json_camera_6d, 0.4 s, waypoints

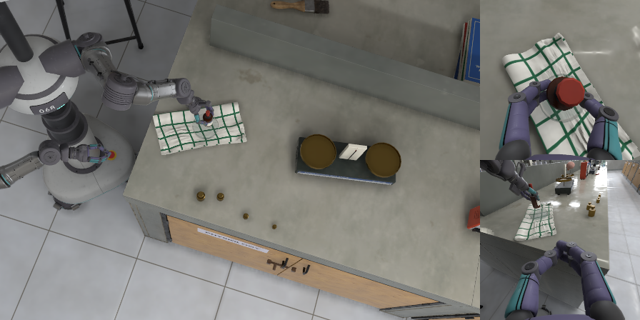R -416 -20 1711, 91 1 40, 11 95 -29, 0, tips 0 -2 96, 8 1 97, -8 2 96. L -106 -142 1813, 50 47 73, -38 87 -30, 27, tips 0 22 96, 8 -15 96, -8 -16 96. Camera 2622, 9 -30 -95
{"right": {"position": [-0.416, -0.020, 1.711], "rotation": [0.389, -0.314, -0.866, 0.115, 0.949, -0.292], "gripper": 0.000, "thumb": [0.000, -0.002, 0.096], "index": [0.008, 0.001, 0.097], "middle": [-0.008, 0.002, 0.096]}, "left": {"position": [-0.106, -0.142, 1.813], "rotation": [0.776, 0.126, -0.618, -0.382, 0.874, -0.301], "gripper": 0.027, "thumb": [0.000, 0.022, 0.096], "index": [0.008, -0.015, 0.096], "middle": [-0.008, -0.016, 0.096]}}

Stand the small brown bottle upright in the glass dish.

{"right": {"position": [-0.416, -0.020, 1.712], "rotation": [0.389, -0.314, -0.866, 0.115, 0.949, -0.293], "gripper": 0.000, "thumb": [0.000, 0.002, 0.094], "index": [0.008, -0.002, 0.095], "middle": [-0.008, 0.000, 0.095]}, "left": {"position": [-0.115, -0.132, 1.835], "rotation": [0.776, 0.130, -0.617, -0.386, 0.872, -0.302], "gripper": 0.012, "thumb": [0.000, 0.005, 0.090], "index": [0.008, -0.002, 0.092], "middle": [-0.008, -0.002, 0.091]}}
